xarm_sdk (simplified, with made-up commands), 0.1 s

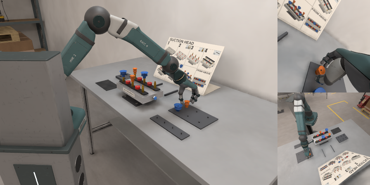R 261 -590 40, 0 0 -100, 30 -95 0, 39, tips 15 20 124, 24 74 125, 6 74 125. Base. Camera -639 -385 511, 90 4 -43, 4 -100 -1
arm.set_servo_cartesian([260.8, -589.8, 39.8, -179.9, 0.0, 17.4])
arm.set_gripper_position(345)
arm.move_thumb(15.4, 19.9, 124.3)
arm.move_index(24.1, 74.2, 125.1)
arm.move_middle(6.3, 73.7, 124.9)
base.move(0.0, 0.0, 0.0)

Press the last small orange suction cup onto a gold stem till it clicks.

arm.set_servo_cartesian([260.8, -588.8, 29.6, -180.0, 0.0, 17.4])
arm.set_gripper_position(344)
arm.move_thumb(15.5, 20.0, 124.3)
arm.move_index(24.1, 74.1, 125.1)
base.move(0.1, 0.0, 0.0)
